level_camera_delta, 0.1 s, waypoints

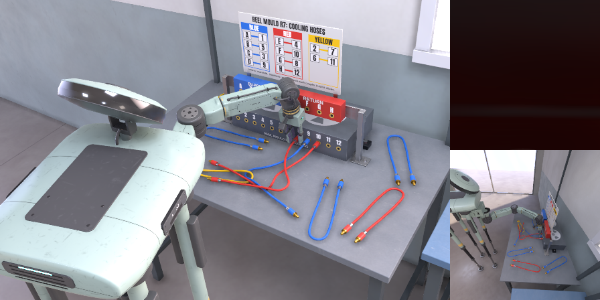R 151 1146 1566, 11 98 16, 81 1 -58, 30. Base. Camera 1210, -7 60 80, 99 11 0

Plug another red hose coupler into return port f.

R495485500501500499501 B500500500
